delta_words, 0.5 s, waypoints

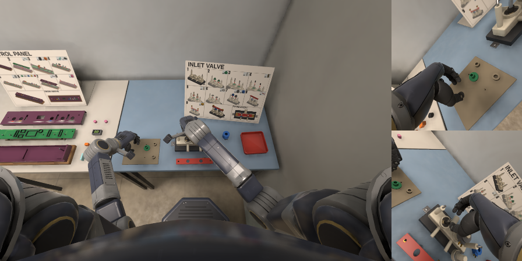R -41 698 357, 0 100 0, -31 0 95, 26, tips 15 26 124, 23 67 125, 7 67 125, -10 40 66, -21 39 59. L -302 766 319, 0 100 0, -28 0 -96, 27, tips 15 -26 124, 23 -68 126, 6 -68 125, -10 -40 66, -21 -40 60. Base. Head 0 62. Camera 818, 0 88 47, 100 0 0

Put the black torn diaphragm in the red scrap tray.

R right 2 down 45 near 1 tipaway 0 open 1t500500500i500500500m500500500r499500500l500500499 L right 50 down 2 away 8 tipright 1t500500500i500501500r500500500l500500500 B500500500 E499500
